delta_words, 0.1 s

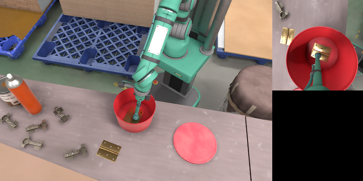R 4 961 494, -11 99 -10, -3 10 99, 40. Camera 1868, 1 82 57, 100 -1 0

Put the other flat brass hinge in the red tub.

R left 12 up 45 near 15 tipnear 3 tipleft 1
